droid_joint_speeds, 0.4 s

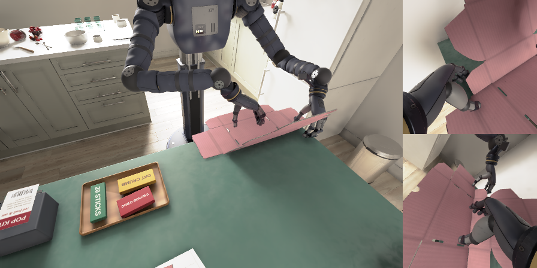R joints 58 28 -69 96 66 -56 -23, 538 9 923, 20 2 -98, 18 98 6, 79, tips 15 3 125, 21 100 126, 4 94 125, -13 94 121, -28 95 106. L joints 28 33 -19 84 60 -60 5, 616 229 884, -2 -43 -90, -98 20 -7, 69, tips 15 -5 125, 21 -89 126, 4 -89 125, -12 -89 122, -28 -92 108. Torso joints 735. Base. Camera 1011 -369 1419, -67 26 -70, 37 93 0

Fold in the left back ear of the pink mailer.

[-0.03, -0.10, -0.06, -0.38, 0.31, 0.02, -0.73, 0.27, 0.000, 0.018, 0.000, 0.000, -0.014, 0.002, 0.000, -0.010, 0.000, 0.000, -0.005, 0.000, 0.000, -0.007, 0.005, 0.00, 0.00, 0.00, 0.00, 0.00, 0.00, 0.00, 0.28, 0.000, 0.000, 0.000, 0.000, 0.000, 0.000, 0.000, 0.000, 0.000, 0.000, 0.000, 0.000, 0.000, 0.000, 0.000, 0.000, 0.000, 0.000, 0.000]
